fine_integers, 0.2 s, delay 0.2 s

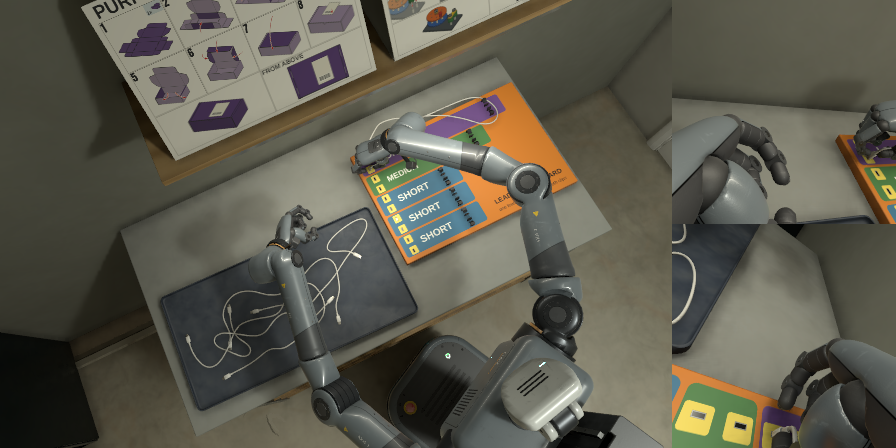R 692 -337 38, 0 1 -100, 70 71 1, 8, tips 17 29 108, 25 64 109, 6 43 75, -13 41 67. L 693 -87 117, -40 -65 -64, -90 39 17, 9, tips 17 -29 108, 26 -65 109, 6 -44 75, -13 -40 67. Base. Camera 325 154 1508, 22 -19 -96, -78 -62 -5
69178,-33696,3815,11923,29063,192,844,1713,2867,10798,2549,6386,10912,560,4336,7530,-1313,4053,6678,69278,-8738,11677,13404,-18755,4096,912,1726,-2858,10760,2558,-6469,10887,560,-4371,7494,-1310,-4017,6665,0,0,0

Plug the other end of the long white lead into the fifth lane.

69581,-33881,3480,11920,29063,195,846,1708,2839,10794,2580,6385,10951,560,4404,7471,-1336,4051,6689,69296,-8745,11664,13405,-18755,4093,950,1736,-2865,10760,2587,-6557,10901,560,-4393,7494,-1319,-4015,6619,1,0,-2
